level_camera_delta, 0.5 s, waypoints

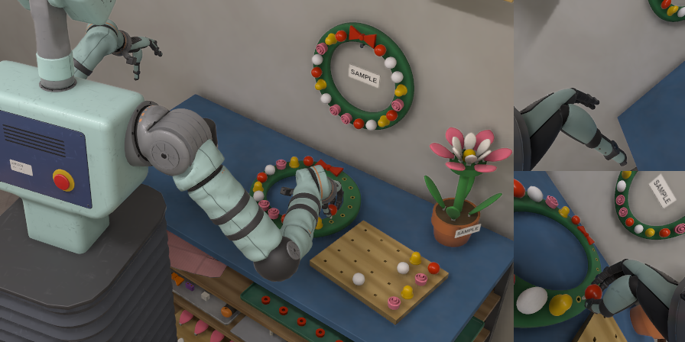R 189 1263 1413, 14 99 5, 50 -11 86, 20, tips 13 22 104, 20 55 105, 5 54 105. L -293 1051 1757, 14 97 22, -53 26 -81, 81, tips 13 10 103, 18 -89 104, 3 -90 105. Base. Camera 2021, 0 63 78, 100 0 0

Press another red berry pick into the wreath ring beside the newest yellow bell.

R500508502500500500486t502521493i498489497m499489495 L500500500 B500500500
